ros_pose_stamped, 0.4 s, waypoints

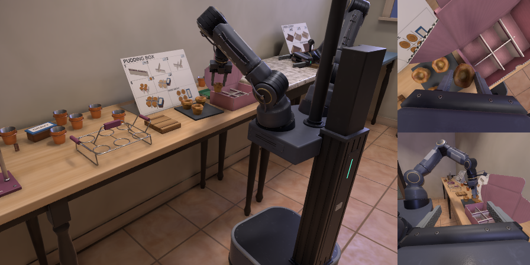R 338 -231 247, 19 98 -7, 98 -18 11, 110. L 499 105 138, 22 -8 -97, -53 -84 -5, 50. Base. Camera -699 1095 598, 73 -53 -44, -58 -82 3
right_pose: {position: {x: 0.3382, y: -0.2308, z: 0.2470}, orientation: {x: -0.537, y: -0.496, z: -0.550, w: 0.403}}
right_gripper: {position: 0.1100}
left_pose: {position: {x: 0.4990, y: 0.1046, z: 0.1381}, orientation: {x: 0.953, y: -0.279, z: 0.119, w: 0.008}}
left_gripper: {position: 0.0499}
base: {forward: 0.0000, left: 0.0000, turn_left: 0.000}

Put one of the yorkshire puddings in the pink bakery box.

right_pose: {position: {x: 0.3381, y: -0.2318, z: 0.2469}, orientation: {x: -0.538, y: -0.496, z: -0.550, w: 0.404}}
left_pose: {position: {x: 0.5266, y: 0.0396, z: 0.1273}, orientation: {x: 0.953, y: -0.283, z: 0.106, w: -0.019}}
left_gripper: {position: 0.0486}
